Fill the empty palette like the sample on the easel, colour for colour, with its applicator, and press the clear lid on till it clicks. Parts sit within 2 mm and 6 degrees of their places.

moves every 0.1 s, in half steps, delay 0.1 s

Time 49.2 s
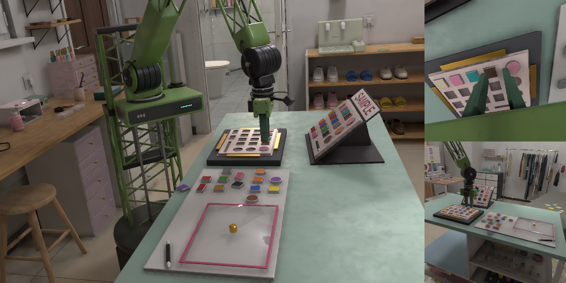C520 R531615547500600501478501402030e491456601

R481500405
R481500404
R481502404
R480502410
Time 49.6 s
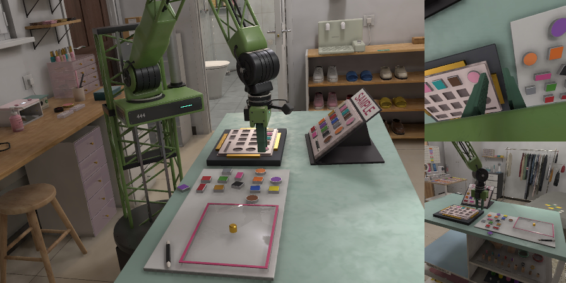C520 R527615529500600500478500402030e487462590

R483504420
R489510441
R494516464
R498510484
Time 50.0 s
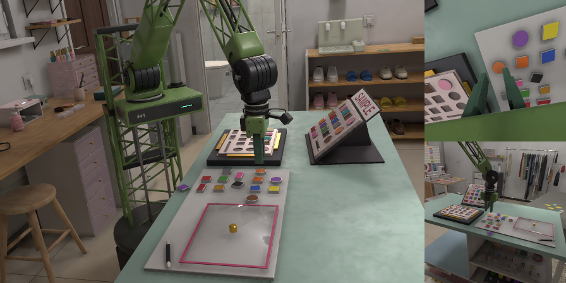C520 R524617511500600501478501402030e483469580

hold
R500500500
hold
R500502500500500500509
R500508500
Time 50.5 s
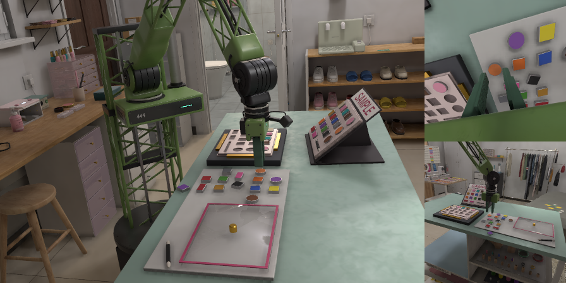C520 R523617509500600500478500402030e483471579

R500516500
R500520500
R500518500
R500518500
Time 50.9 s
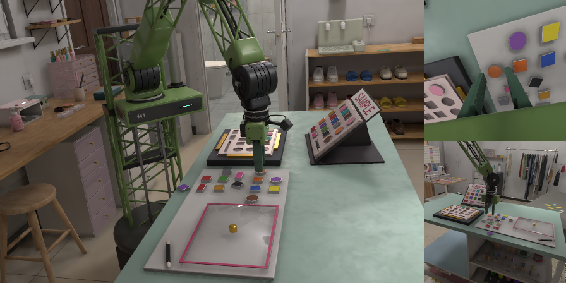C520 R523620509500600500478500402039e484472578

R500516500
R500510500
R500504500
hold
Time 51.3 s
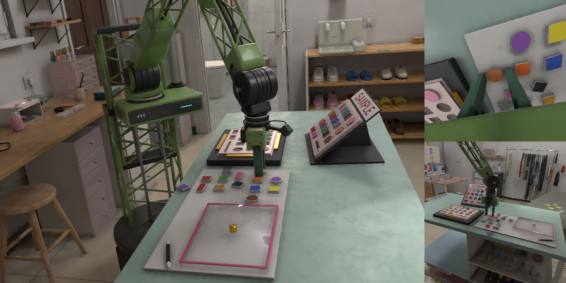C520 R523623509500600500478500402039e485474576

hold
R500500500500500500461
hold
hold
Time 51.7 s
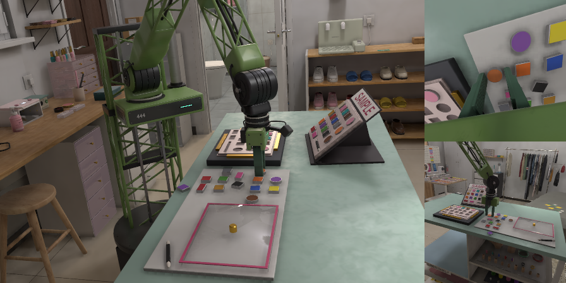C520 R523624509500600500478500402031e485474576

hold
hold
hold
R500498500
R500486500
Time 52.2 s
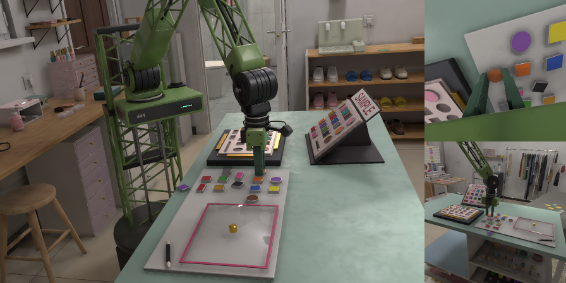C520 R523624509500600500478500402028e485475576

R501472502
R499462517
R496458538
R492468560
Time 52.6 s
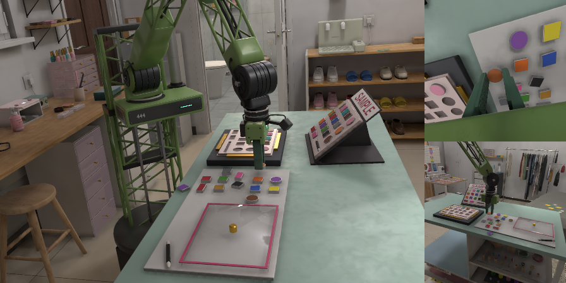C520 R523618511500600500478500402028e483471579

R490484576
R488496582
R489498584
R490500582
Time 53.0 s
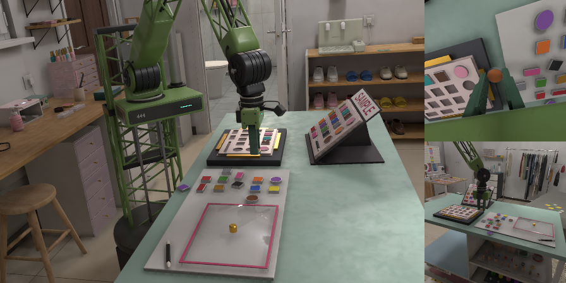C520 R521614526500600500478500402028e483461588

R492502573
R494508552
R496514528
R497514511
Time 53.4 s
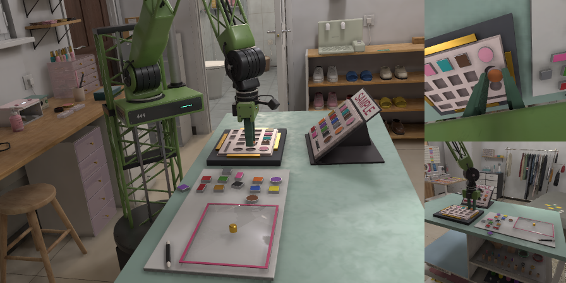C520 R520615542500600500478500402028e483456595

hold
hold
hold
R502506499
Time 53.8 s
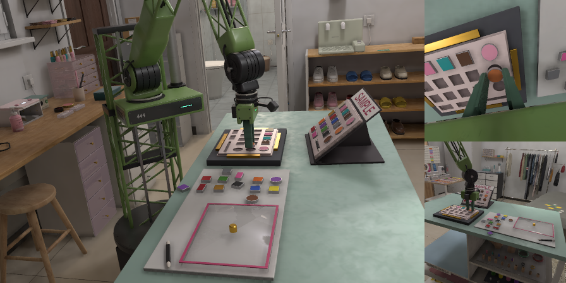C520 R519616543500600500478500402028e484456595

R502512499
R502514499
R500510500
R500506500
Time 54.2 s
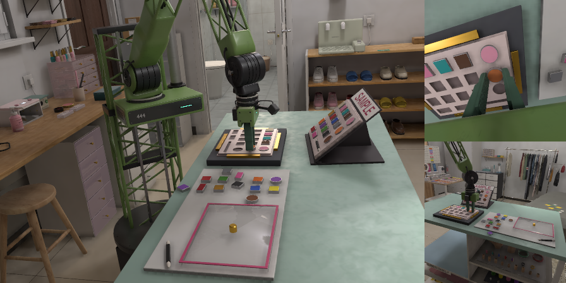C520 R520619543500600500478500402028e485457594

R500506500
R500506500
hold
hold
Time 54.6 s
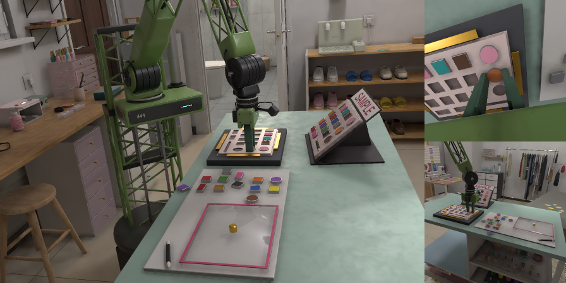C520 R520620543500600500478500402028e485458593

R500500500500500500510
R500500500500500500505
hold
hold
R500500500
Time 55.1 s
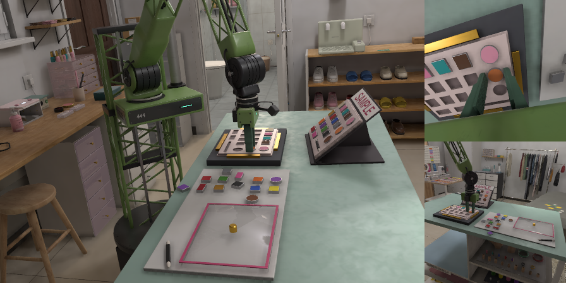C520 R520619543500600500478500402033e485458594

R500490500
R496478495
R481476470
R463484444
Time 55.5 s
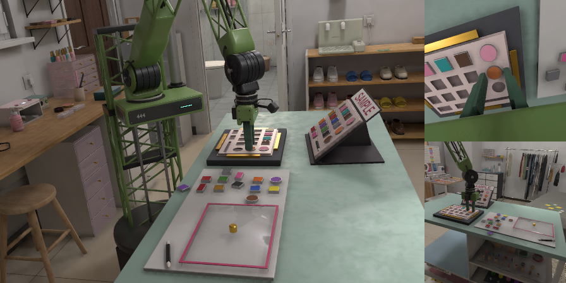C520 R519617543500600500478500402033e484457594

R451494423
R445498416
R445500416
R449502425
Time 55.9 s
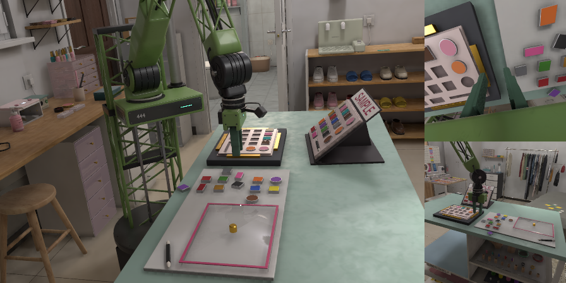C520 R509615527500600500478500402033e476459587

R464510448
R479516469
R492510486
hold
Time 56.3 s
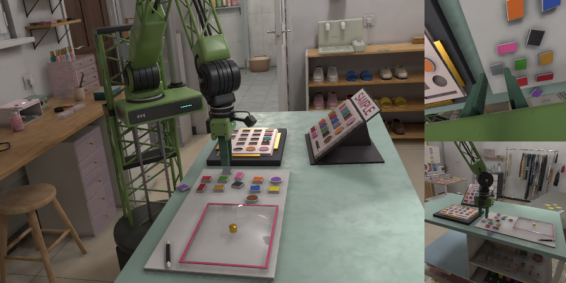C520 R501617515500600500478500402033e470463580

hold
hold
R500518500498500501503
R500534500498498501503
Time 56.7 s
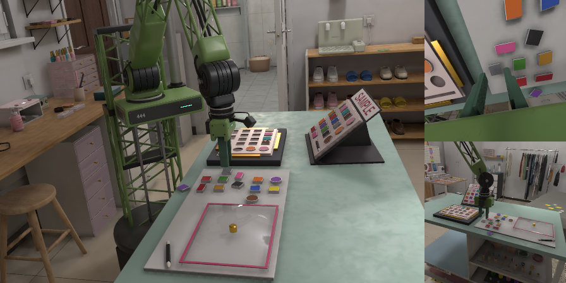C520 R501617515500600500478500402033e470463580

R500534500
R499522498500500500500
R498510501
hold
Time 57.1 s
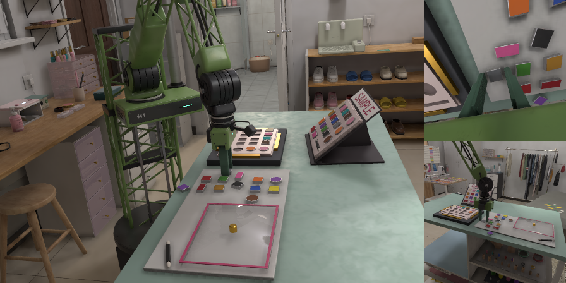C520 R501624515500600500479499402036e472467577

hold
hold
R500500500500500500464
R500500500
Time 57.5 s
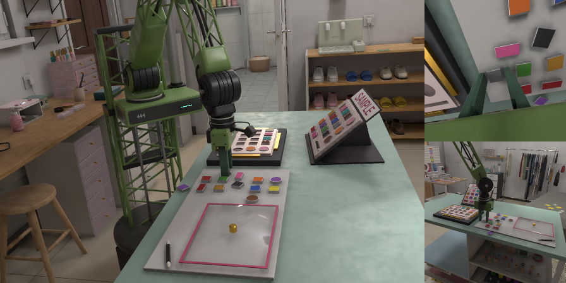C520 R500624515500600500479499402036e472467577

hold
hold
hold
hold
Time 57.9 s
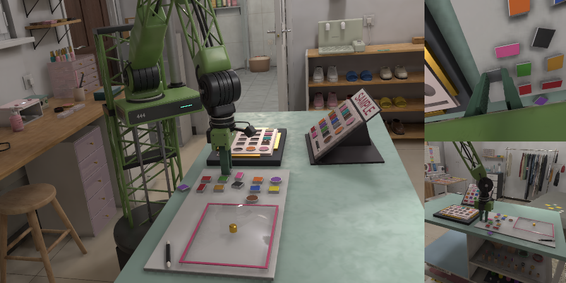C520 R500624515500600499479499402025e472467577

R500498500
R500486500
R503472503
R513460525
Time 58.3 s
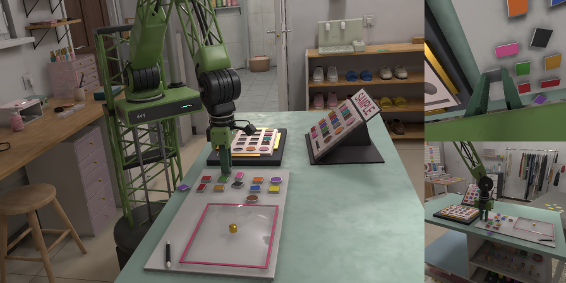C520 R500622515500600499479499402025e471466577

R527456551
R540468576
R551486590
R553498597
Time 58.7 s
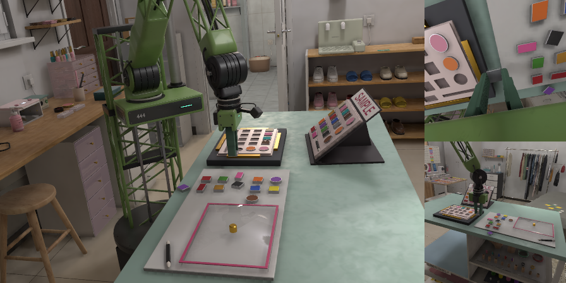C520 R507614527500600499479499402025e474458586

R551498598502502499500
R547500593
R544504581
R531508558
